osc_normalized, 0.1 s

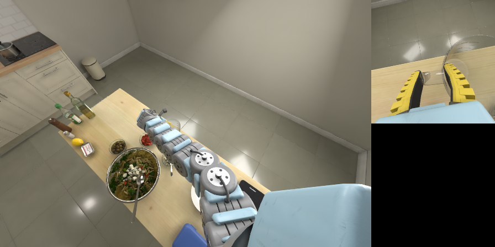R 537 -519 101, -21 -44 -87, -95 30 8, 48. Base. Camera 240 -64 969, 15 -49 -86, -96 -29 0

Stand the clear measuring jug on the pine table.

[0.001, -0.002, -0.001, 0.002, -0.004, 0.001, -0.53, 0.000, 0.000, 0.000]
